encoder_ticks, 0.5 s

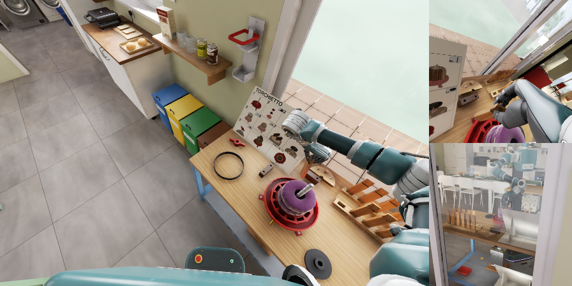R joints 62 52 -85 90 -134 111 -42, 487 -379 233, -10 -13 -99, -19 -97 15, 5, tips 15 35 124, 24 55 126, 6 56 125, -10 42 56, -22 42 51. Torso joints 871. Base. Camera 126 -1 822, 58 4 -81, 6 -100 0
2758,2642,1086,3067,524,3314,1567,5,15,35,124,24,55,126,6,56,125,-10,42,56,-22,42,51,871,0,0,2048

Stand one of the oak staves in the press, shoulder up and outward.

2933,2431,817,2896,988,3354,1965,0,16,46,121,22,50,123,6,51,123,-10,42,55,-21,41,51,870,0,0,2048
